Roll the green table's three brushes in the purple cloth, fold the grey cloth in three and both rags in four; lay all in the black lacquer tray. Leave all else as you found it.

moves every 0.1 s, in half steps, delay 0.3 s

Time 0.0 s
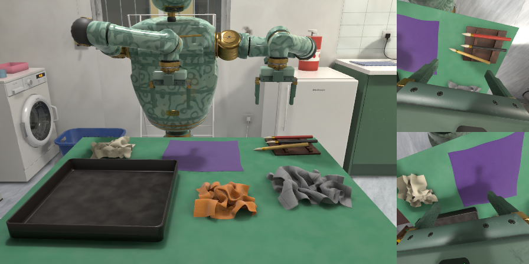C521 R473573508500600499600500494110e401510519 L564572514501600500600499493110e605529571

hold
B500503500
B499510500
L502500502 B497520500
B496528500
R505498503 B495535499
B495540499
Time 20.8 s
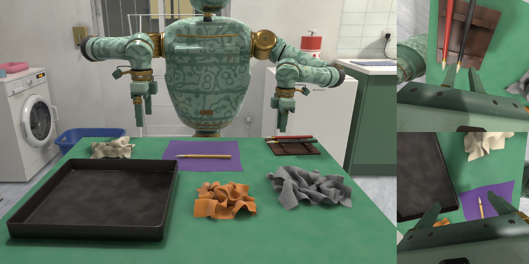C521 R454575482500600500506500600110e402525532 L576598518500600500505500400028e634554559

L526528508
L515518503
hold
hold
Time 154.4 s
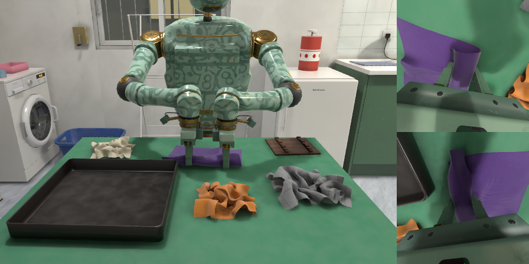C521 R489613483499600500504500600039e432561528 L520616482500600500496500400044e579566522

R500504502
R498504502
R500504502
hold
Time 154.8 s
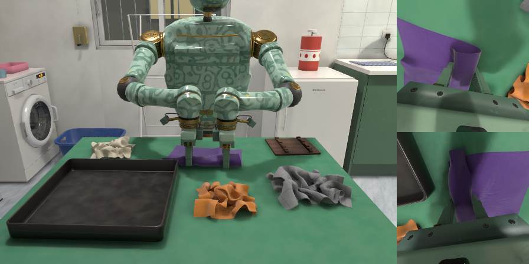C521 R489614483500600500504500600039e432561528 L520616482500600500496500400044e579566522

hold
hold
hold
L500498500500500500490
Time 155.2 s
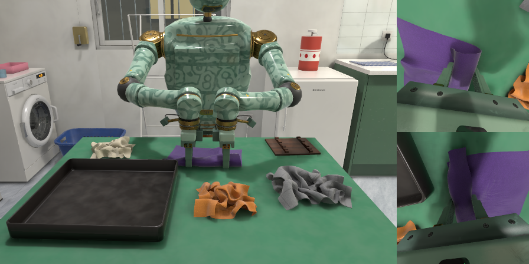C521 R489615483499600500504500600039e432562528 L520616482500600500496500400044e579566522

L500498500500500500490
L500498500500500500490
hold
hold
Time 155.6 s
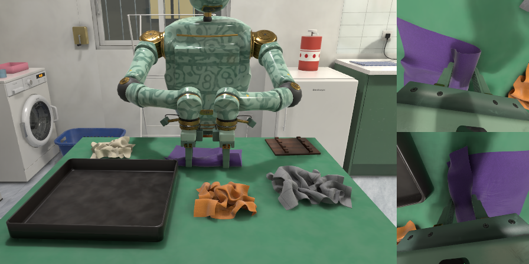C521 R489615483499600500504501600039e432562528 L520616482500600500496500400039e579566522

hold
hold
hold
hold
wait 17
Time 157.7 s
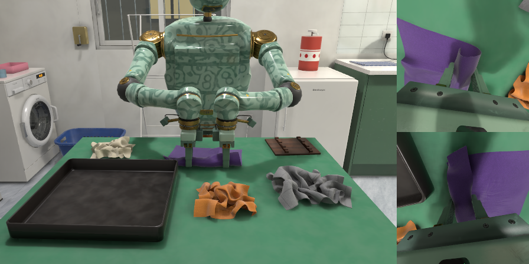C521 R489615483500600499504501600039e432562528 L520616482500600500495500400038e579565522

hold
R500498500494498499500 L500500500492498501500
R500498500486498500500 L500498500484498501500
R500496502478498500500 L500496500478500502500
R500494502474498501500 L498494500474500503500
R500494502474498501500 L500494500472500501500
R501496504474498501500 L500494500472500501500
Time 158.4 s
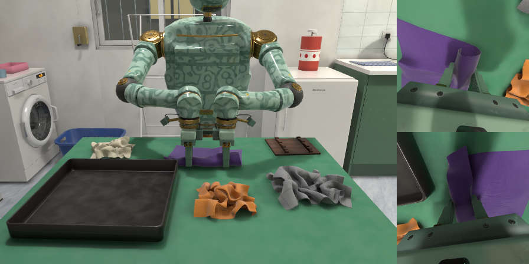C521 R489615483500600492504508600039e431562529 L520616482500600493496493400038e581566523

R500496502474498501500 L500494500474500501500e515520518
R500494502476498500500 L500494500474500503500
R501494504476498500500 L500492500476500502500
R501494504476498502500 L500492500476500500500
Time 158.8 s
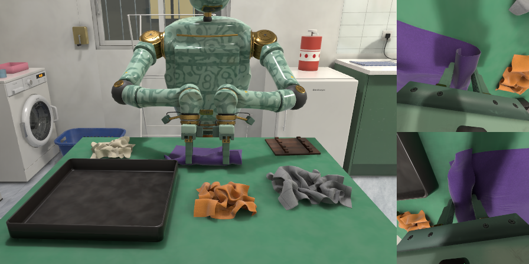C521 R489613483499596471504529596039e426565532 L520614482499596472496472404038e585569526

R501494504476498502500 L498492500476500500500
R501496504476498502500 L498494502474500503500
R501496504476498502500 L500494502474500503500
R501494504476498500500 L500492502476500502500
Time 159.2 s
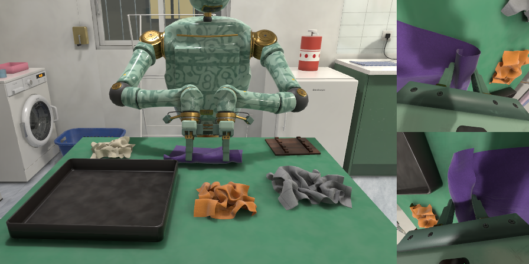C521 R489612483498589454504546589039e423567534 L520613482498589455496455411038e588573529

R501496504478498500500 L498494502476500500500
R501496504476498502500 L498494502474498501500
R501496506476498502500 L501494504474500503500
R501496506476498502500 L500494502476500502500
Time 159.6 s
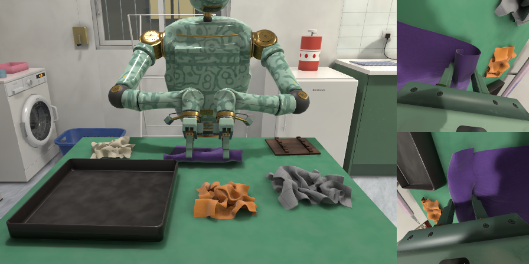C521 R489611483498579439504561579039e421570537 L520612483497579439496439421038e591575532

R501496504474498503500 L500494502474500501500
R501498504472498501500 L500494502472500501500
R501496506472498501500 L499494504472500501500
R501496506474498503500 L499496504472500503500
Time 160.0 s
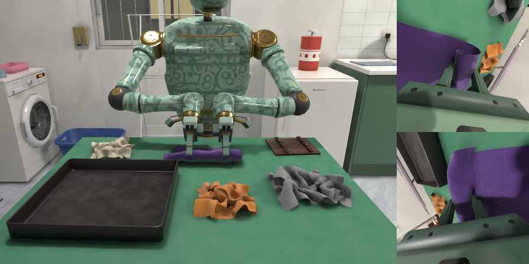C521 R489610484497566425503575566039e419573540 L520611483497567425497425434038e592578535

R501498506478498502500 L499496504476500502500
R501498504482500501500 L501496504482500501500
R501500504490500502500 L498498502490500500500e500498498
L498500500496500501500
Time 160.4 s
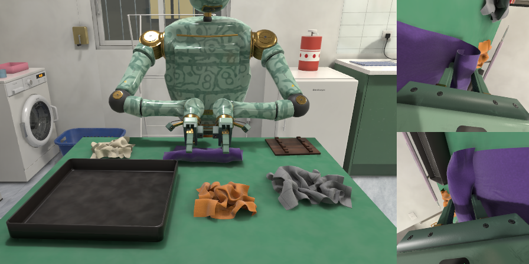C521 R489609485497550413502587550039e419576543 L520610484497550413498413450038e593580539

hold
L500498500
hold
hold
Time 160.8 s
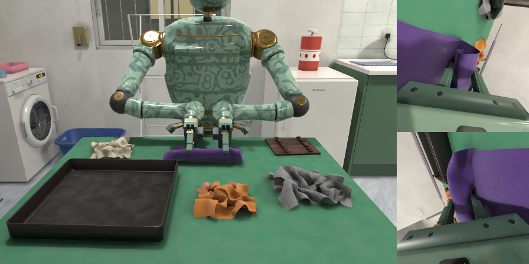C521 R489609485496544410502590544039e419578544 L520610484496544410498410456038e594581539

hold
hold
hold
hold
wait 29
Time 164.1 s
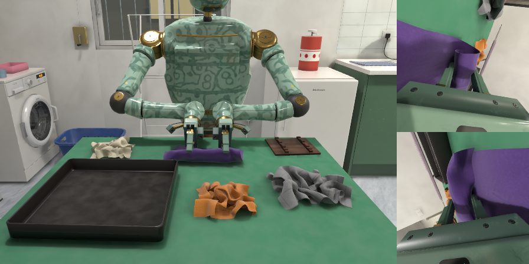C521 R489609485496544410502590544039e419578544 L520610484496544410498410456038e594581539

hold
hold
hold
hold
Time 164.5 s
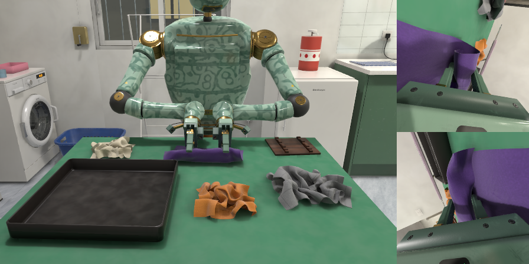C521 R489609485496544410502590544039e419578544 L520610484496544410498410456038e594581539

hold
hold
hold
hold
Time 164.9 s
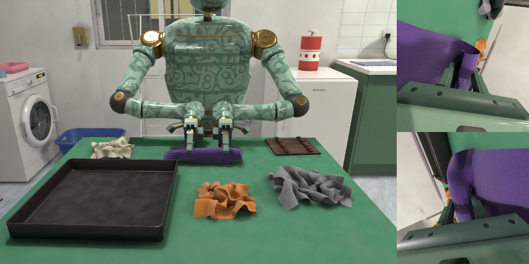C521 R489609485496544410502590544039e419578544 L520610484496544410498410456038e594581539

hold
hold
hold
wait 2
R500496500
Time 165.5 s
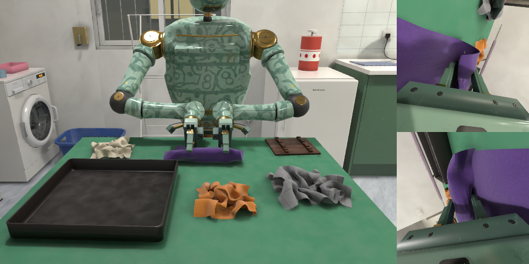C521 R489609485496544410502590544039e419578544 L520610484496544410498410456038e594581539

R500494498500498502513
R500492498
R500490500500500500514
R501490508
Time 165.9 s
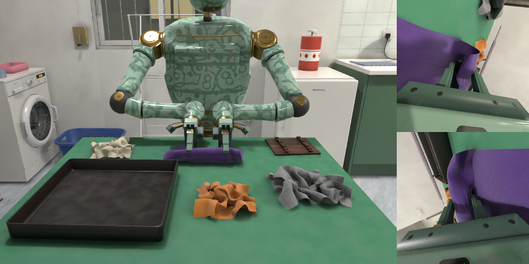C521 R489609485496544410502590544039e419578544 L520610484496544410498410456038e594581539

R500488514502500500500
R501484520504500499500
R502484524506500501504
R502486522508500501500
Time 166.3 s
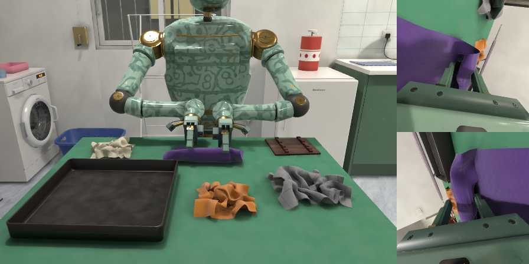C521 R489607486497544410502590544054e419578544 L520610484496544410498410456038e594581539

R501488516508500501500
R499492508510500500500
R502492502516500499500e505494491
R504492499520500499500e508492488
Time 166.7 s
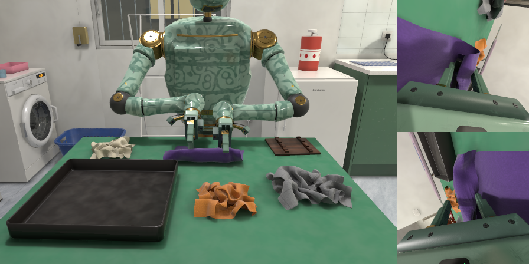C521 R489604491497549413501587549058e419579545 L520610484496544410498410456038e594581539

R504492499524502500500e510494490
R502494498530502499500
R504494497532500498500
R506494497535500500500
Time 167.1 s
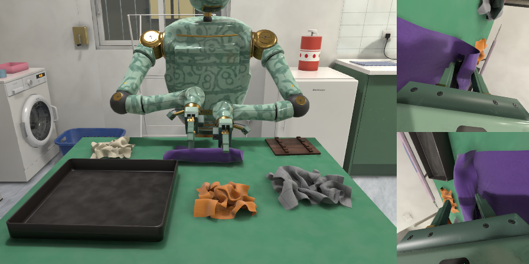C521 R490602491497560420502580560058e419578544 L520610484496544410498410456038e594581539

R506494497536500500500
R504496497536500500500
R502496498536500500503
R502496498534502498500
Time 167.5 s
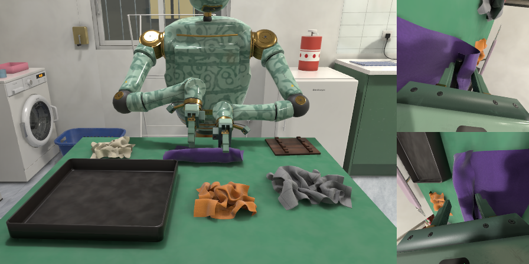C521 R490601490497578438503562578058e423577542 L520610484496544410498410456038e594581539

R502498498532502498500
R502498498532500498500
R499498496530500499500
R499498496530500499500
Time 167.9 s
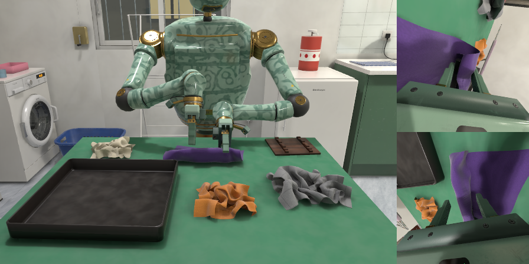C521 R491601489498592461504539592061e427573537 L520610484496544410498410456038e593581539

R499500496532500498497
R499500496534500498500
R499498494535502500497
R499498494533500500500
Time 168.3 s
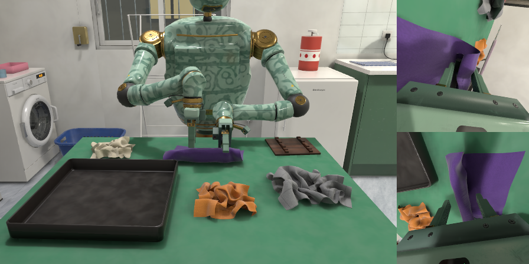C521 R491601489499599485503515599061e431568532 L520610484496544410498410456038e593581539

R499500494532500498500
R499500494532500498500
R499502494528500499500
R499502496524502500500
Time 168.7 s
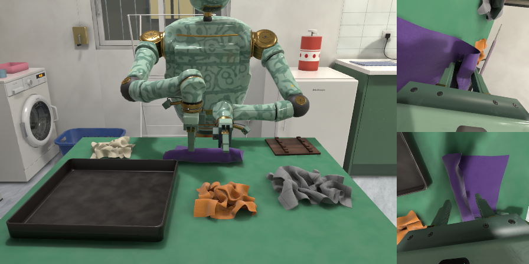C521 R491601487500599511503489599057e436561528 L520610484496544410498410456038e593581539

R499500496522502498497
R499500496520500499497
R499502496516500499500
R500504498510500500500
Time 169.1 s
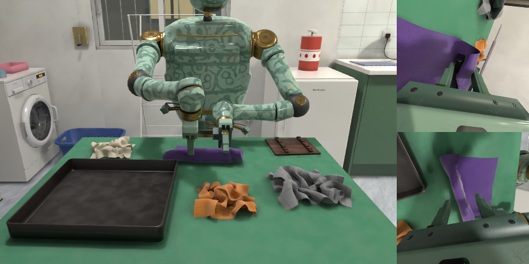C521 R491602486501595533504467594057e443555524 L520610484496544410498410456038e593581539

R500504500506500501500
R501508504
R501516508500500500497
R500524512
